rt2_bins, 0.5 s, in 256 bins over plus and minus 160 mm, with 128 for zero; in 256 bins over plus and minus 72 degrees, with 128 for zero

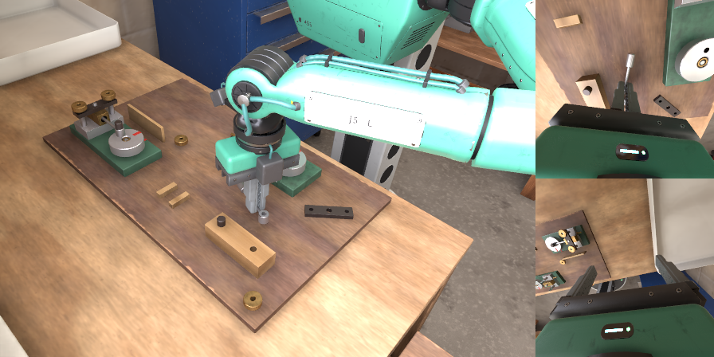R 574 -367 284, 0 0 -100, 0 -100 0, 110. L 524 189 45, 0 0 -100, -96 26 0, 4. Camera 849 528 518, -53 -52 -67, -73 68 5

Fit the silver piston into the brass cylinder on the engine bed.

0 128 128 128 128 128 128 0 57 104 161 127 128 155 255
